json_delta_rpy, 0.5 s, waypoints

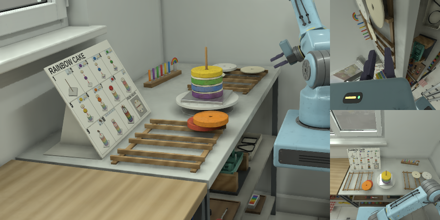R 283 -503 66, 88 1 -48, -48 -2 -88, 20. Base. Camera -19 1576 570, 35 -88 -31, -94 -35 -5

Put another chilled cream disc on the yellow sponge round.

{"arm": {"position": {"x": 7.4, "y": -48.5, "z": -22.5}, "rotation": {"roll": 1.6, "pitch": -2.9, "yaw": -10.0}}}
